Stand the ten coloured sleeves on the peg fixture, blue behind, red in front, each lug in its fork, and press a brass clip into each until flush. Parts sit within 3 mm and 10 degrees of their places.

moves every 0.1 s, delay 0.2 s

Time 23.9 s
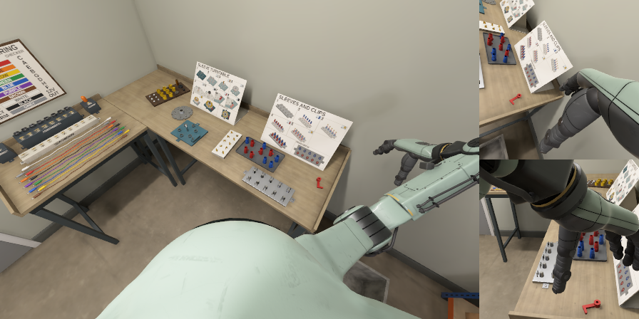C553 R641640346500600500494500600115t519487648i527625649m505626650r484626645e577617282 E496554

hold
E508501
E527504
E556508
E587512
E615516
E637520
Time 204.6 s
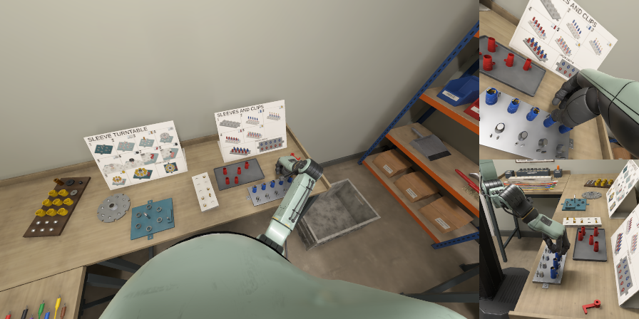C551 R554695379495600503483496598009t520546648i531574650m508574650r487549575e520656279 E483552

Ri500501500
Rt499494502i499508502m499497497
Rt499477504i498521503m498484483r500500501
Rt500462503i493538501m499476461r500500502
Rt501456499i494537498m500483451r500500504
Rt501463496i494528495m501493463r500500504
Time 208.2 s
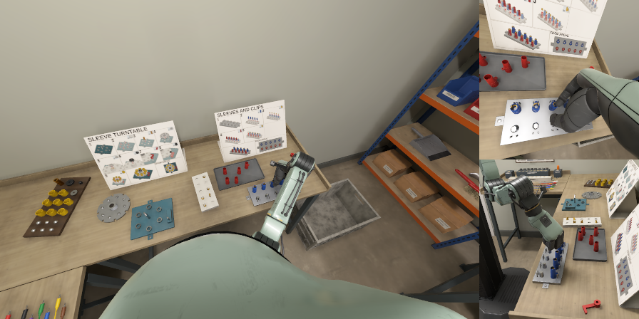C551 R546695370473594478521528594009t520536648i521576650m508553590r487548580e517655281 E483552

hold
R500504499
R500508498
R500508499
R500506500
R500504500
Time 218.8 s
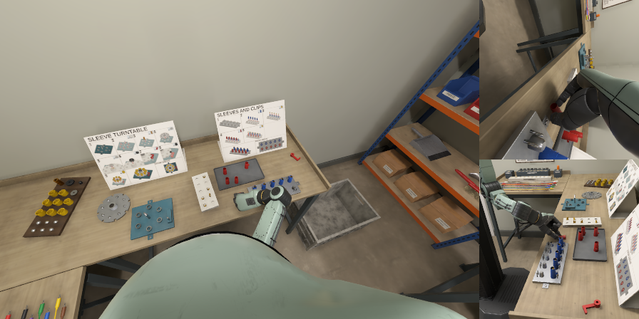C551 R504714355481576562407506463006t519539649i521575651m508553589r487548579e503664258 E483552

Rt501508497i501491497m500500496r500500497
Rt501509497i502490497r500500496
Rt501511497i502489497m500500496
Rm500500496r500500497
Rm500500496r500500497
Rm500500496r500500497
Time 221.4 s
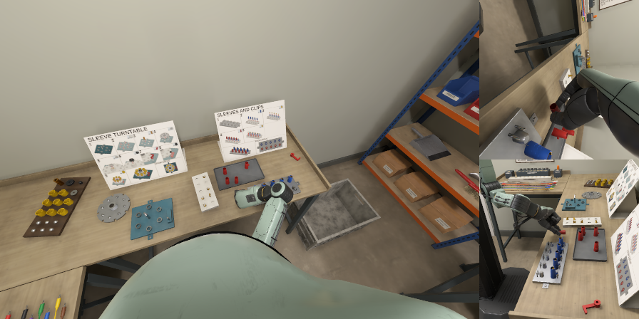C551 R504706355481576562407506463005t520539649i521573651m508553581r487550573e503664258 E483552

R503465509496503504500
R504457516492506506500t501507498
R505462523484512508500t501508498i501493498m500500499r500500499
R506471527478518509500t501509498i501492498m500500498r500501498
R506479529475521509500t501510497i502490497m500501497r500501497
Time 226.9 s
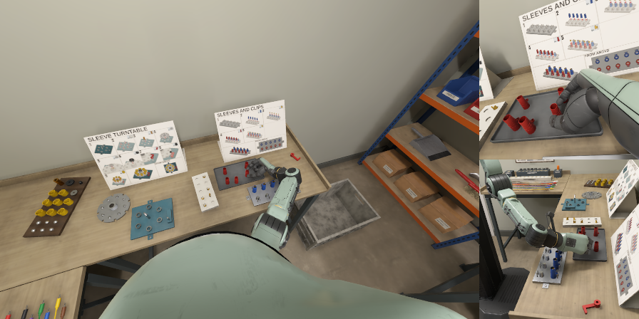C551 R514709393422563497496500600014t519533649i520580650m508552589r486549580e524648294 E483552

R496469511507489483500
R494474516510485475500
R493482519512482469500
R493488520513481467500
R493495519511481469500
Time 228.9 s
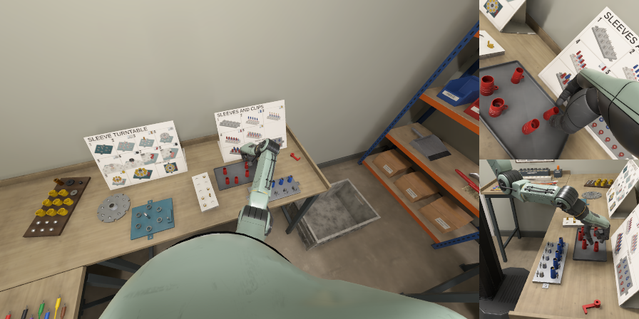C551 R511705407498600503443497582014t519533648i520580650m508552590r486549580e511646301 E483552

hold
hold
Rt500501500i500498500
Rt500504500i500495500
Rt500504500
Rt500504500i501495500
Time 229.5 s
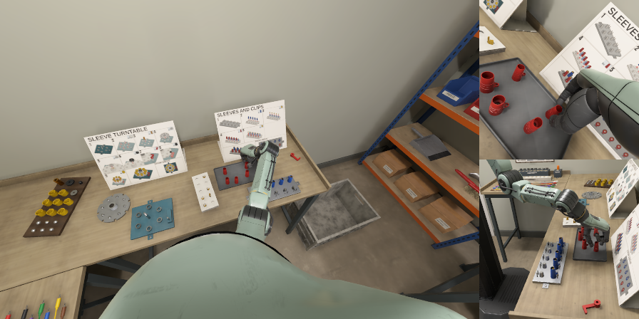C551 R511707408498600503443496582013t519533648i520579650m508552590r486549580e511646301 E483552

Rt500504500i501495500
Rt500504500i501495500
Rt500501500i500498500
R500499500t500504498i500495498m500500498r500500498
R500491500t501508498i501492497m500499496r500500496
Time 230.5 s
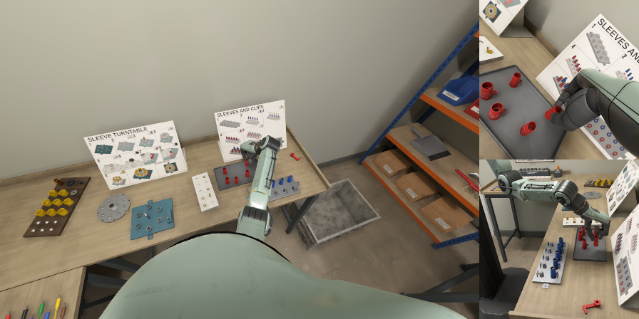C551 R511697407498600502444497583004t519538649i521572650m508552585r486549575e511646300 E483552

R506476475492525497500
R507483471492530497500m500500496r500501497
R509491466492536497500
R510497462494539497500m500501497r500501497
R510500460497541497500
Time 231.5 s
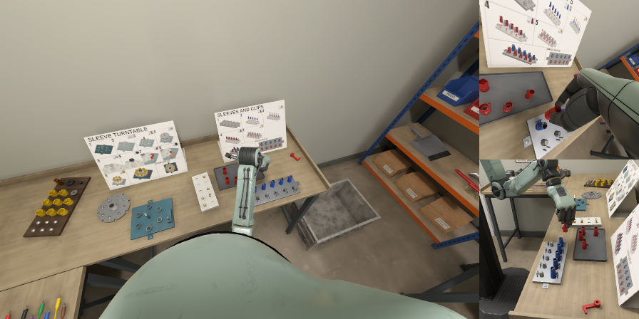C551 R520683372498600492560508579005t519539649i521572650m509554576r486551568e500660275 E483552

R507527466506527495500
R504529479503516496500
R501525493
R500515500500501500500
R500505500500500500500
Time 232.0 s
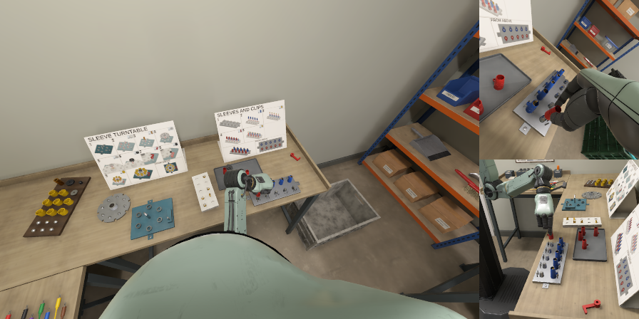C551 R524695356503600502591496542005t519539649i521572650m509554576r486551568e496664256 E483552

hold
hold
R500507500
R501514501
R501516501
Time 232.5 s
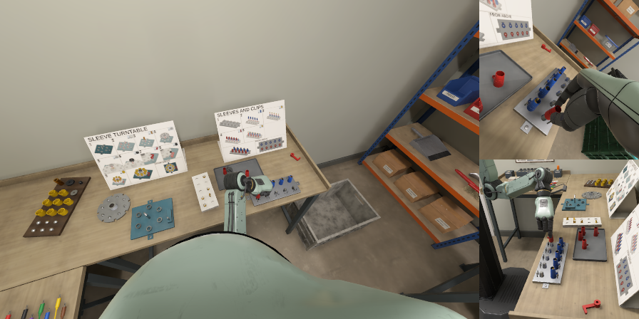C551 R524699356503600502591496542005t519539649i521572650m509554576r486551568e496664255 E483552

R500513500
R500508499
hold
hold
hold
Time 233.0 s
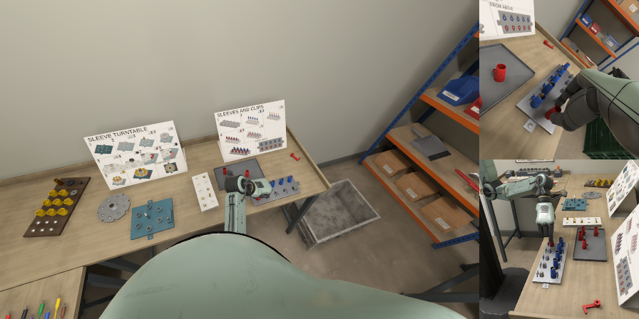C551 R524705356503600502591496542005t519539649i521572650m509554576r486551568e496664253 E483552

Rt501504499i501496499
Rt499500500i500499500
Rt500499500i500501500
hold
Rt501499500i500501500
Ri500501500
Rt500495500i499506500m500500501r500500501
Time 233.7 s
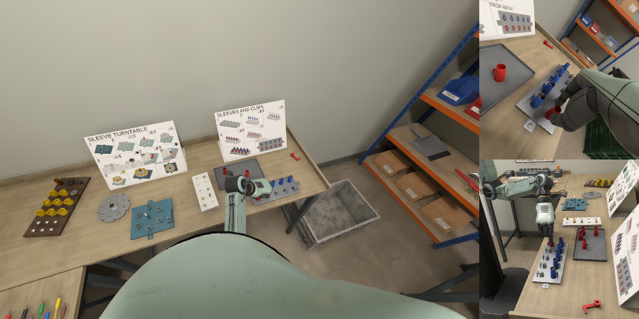C551 R524705356503600502591496542008t519537649i521573650m509554576r486551568e496664253 E483552

R500498500m500501504r500498505
R500491500t500497500m500500506r500499506
R499483501500498500500m499499509r500499506
R494475505498491502500r500499506
R487472511495483504500m499501504r500499505
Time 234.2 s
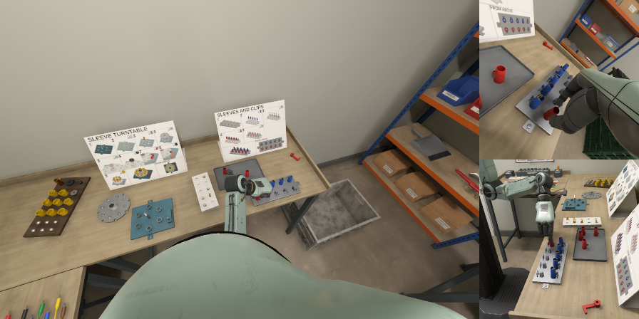C551 R524702356503600502590496543015t519532649i520580650m509554581r486550573e496664254 E483552

R481478517493474504500m500500503r500499504
R475487521492466505500
R473493521493462505500
R473496520495461504500m500500502r500500501
R472498520497461504500
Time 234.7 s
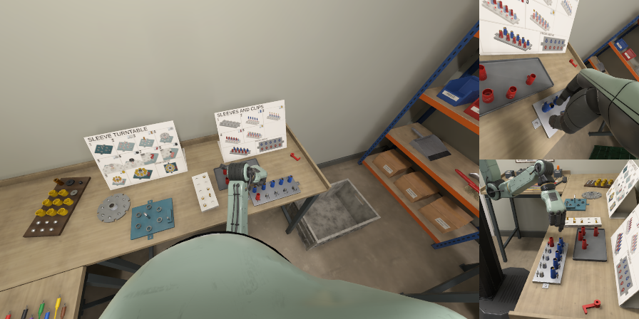C551 R514691363498600491562509578015t520532649i520580650m508553588r486549579e497663261 E483552

R472499519499461504500m500500501
R472501518502461504500
R472502517504461504500
R472503516506461504500
R473504515507463504500
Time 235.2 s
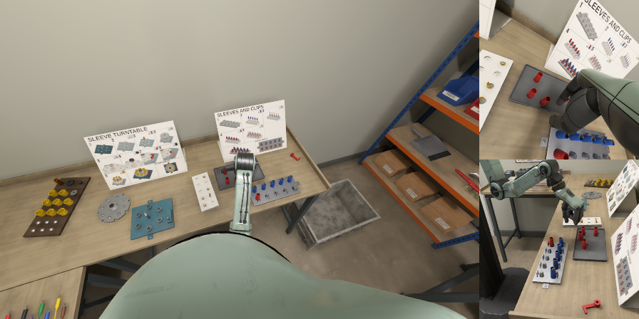C551 R498690375502599488484512598015t520532649i520580650m508553589r486549580e499661273 E483552

R475507513508467505500
R479511511508473505500
R487514507506483504500
R494515503503493503500
R498511500
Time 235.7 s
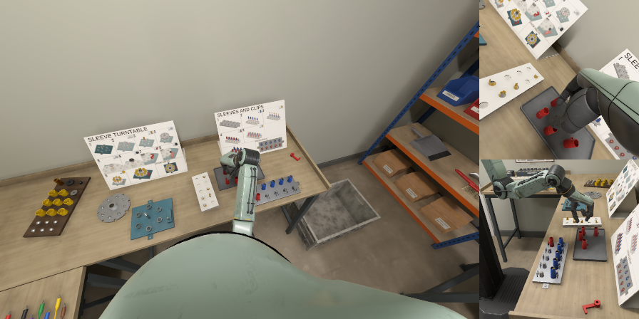C551 R486695382499600502434498575015t520532649i520580650m508553589r486549580e500659278 E483552

hold
R500501499500500500500
hold
R499501500
R497507499
R496513498
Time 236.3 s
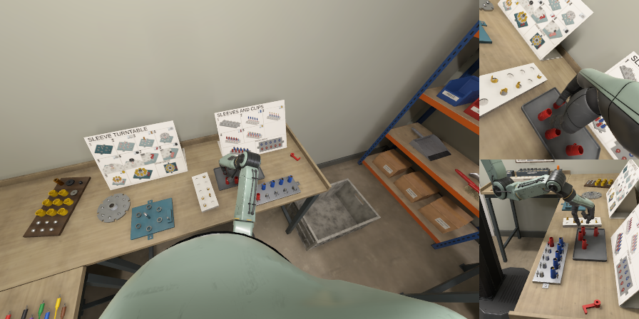C551 R485698382498600502433497574015t520532649i520580650m508553589r486549580e500659278 E483552

R497516498
R498516499
R499515500
R500512500
R501507500
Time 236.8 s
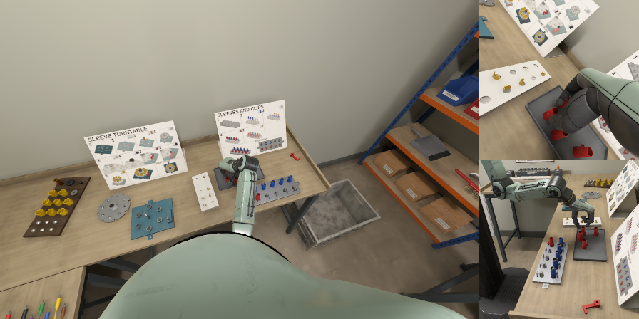C551 R484704381498600502433497574015t520532649i520580650m508553589r486549580e500659276 E483552

hold
hold
hold
Rt500504500i501495500
Rt500505500i501494500
Rt500505500i501493500
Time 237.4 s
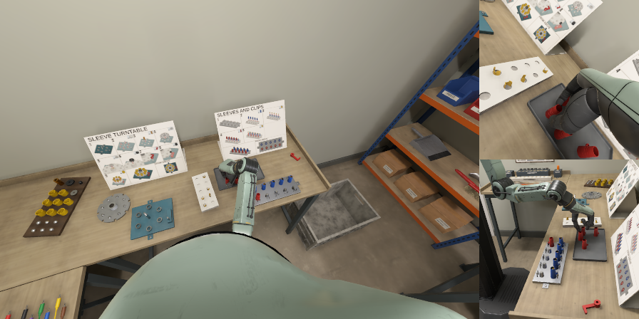C551 R484708381498600502433497574015t520532649i520580650m508553589r486549580e500660276 E483552

Rt500505500i501494500
Rt500504500i501494500
Rt500503499i500496499
Rt500506498i500493497m500500497r500500497
R500499500t501509497i501491496m500500496r500500496
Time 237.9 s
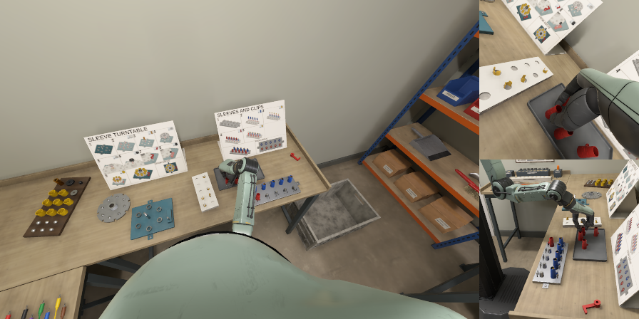C551 R484708381498600502433497574006t520538649i522573651m508553589r486549580e500660276 E483552

R500491500
R500480500t501510498i501491498m500500496r500500497
R501468500500501500500m500500496r500500497
R504459499499504499500m500500496r500500497
R513458497495515498500m500500496r500501497
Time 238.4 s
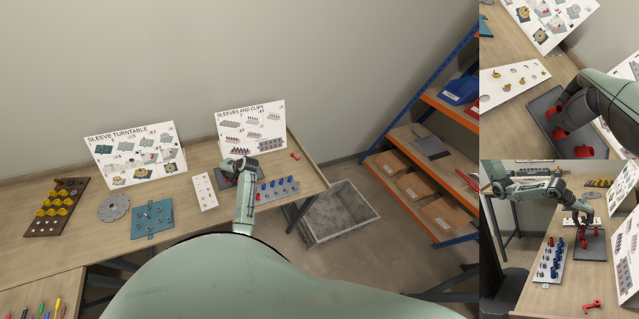C551 R484703381498600503433497574005t519538649i521572650m508553585r486549576e500659276 E483552

R523462496491527497500m500500496r500501497
R529473494490535497500
R532484493490540496500m500500497r500501497
R533493492491542497500
R533496491493542497500m500501498r500501497
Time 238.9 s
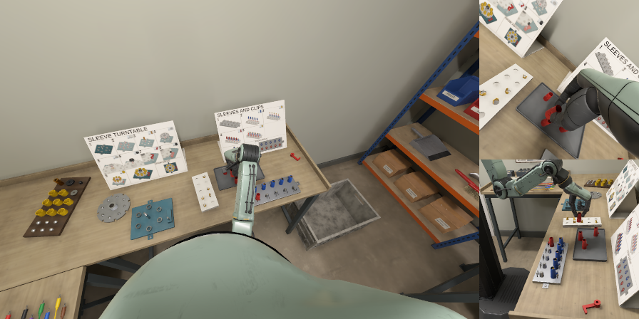C551 R493683379500600493464507593005t519538649i521572651m508553579r486550571e500659279 E483552

R533499489495542496500
R532501488497542496500
R531502487499543496500
R531503487500543495500
R531505486501542494500
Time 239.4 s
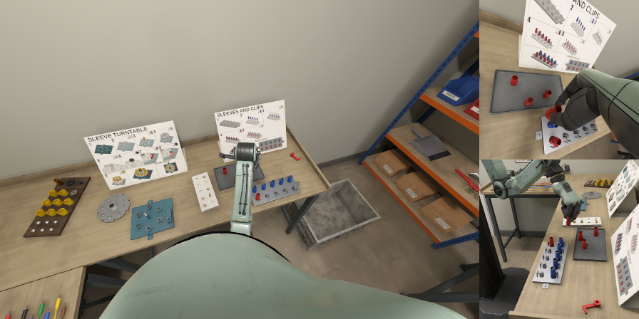C551 R511681373494598484541518589006t519538649i521572651m508554576r486551567e499659278 E483552

R530507485502542493500
R530509483504542492500
R529512482505541491500
R525520483504536491500
R520528485503530492500
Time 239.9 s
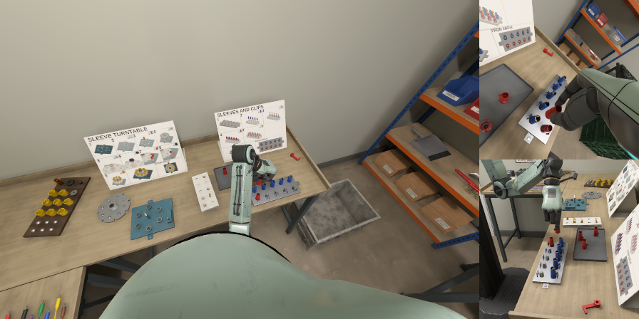C551 R527684365493600494594508532006t519538649i521572651m508554576r486551567e498659276 E483552

R512528490501518494500
R504524496500507497500
R500514499
hold
R500500500
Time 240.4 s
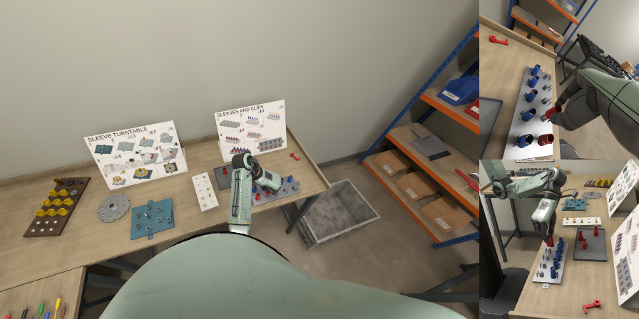C551 R536697359503600500599497488006t519538649i521572651m508554576r486551567e498660275 E483552

hold
hold
R501505500
R501510500
R501512500
R500512500
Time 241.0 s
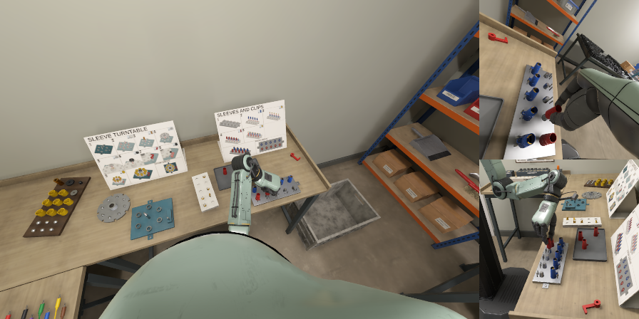C551 R536699359504600500599497488006t519538649i521572651m508554576r486551567e498660274 E483552

R500511500
R500510500
hold
R500502500
hold
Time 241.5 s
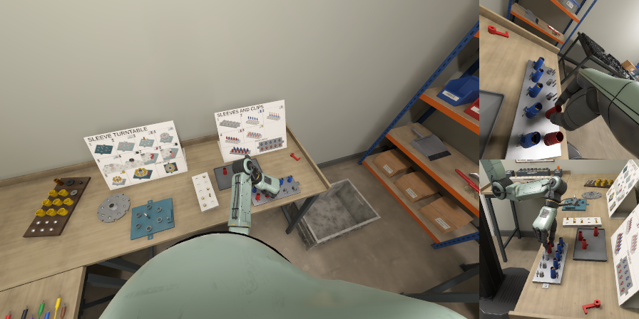C551 R537705359504600500599497488006t519538649i521572651m508554576r486551567e498660274 E483552

hold
R500500500t501508498i501492498r500501500
Rt500503499i500497499
Rt500499500i500501500r500499500
Rr500499500
Rt500499500i500501500
Rt500499500i500501500
Rt500497500i499503500
R500499500t500494500i499507500m500500502r500499503
R500491500t500495500m500498508r500499506
R500482501500498500500t501499500i500503500m500499505r500500508
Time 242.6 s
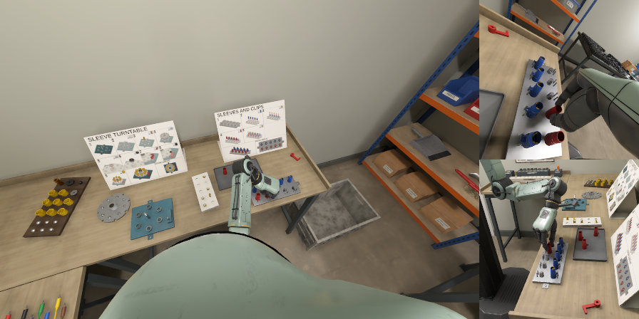C551 R537706359503600500599497488011t519535649i521575651m508554576r486551567e498660273 E483552

R496473505498490503500i500500499m500497506r500499507
R491470509496482506500m500498505r500499506
R486476514494472509500
R483485517493465510500
R482491518494462509500m500501502r500500501
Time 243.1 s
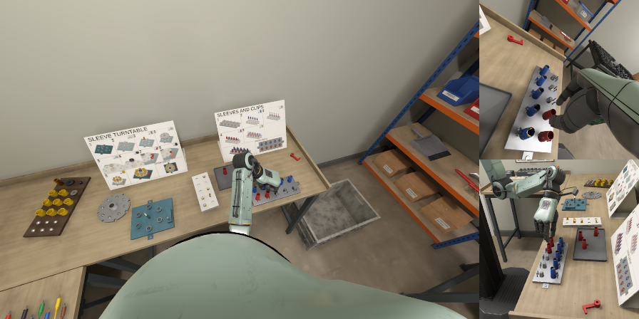C551 R534694362498600496600503508013t520533649i520579650m508550586r486549578e498660275 E483552

R480495517496460508500
R480497516497460507500
R480498515498460506500m499501502
R479499514500460505500
R478500513501460505500
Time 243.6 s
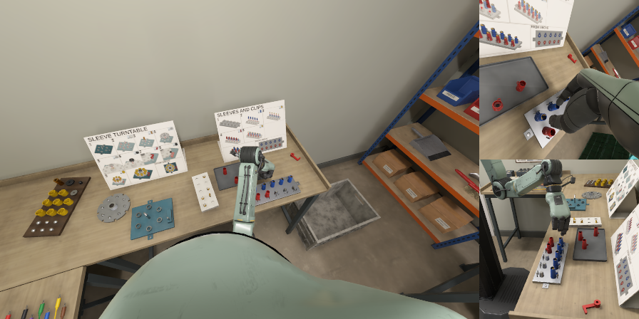C551 R523690371492598481567520572014t520533649i520580650m508551588r486549579e500659278 E483552

R478501512502460505500
R478501511503460505500m500501500
R478502510505460505500
R477503509507460505500
R477504508509461505500
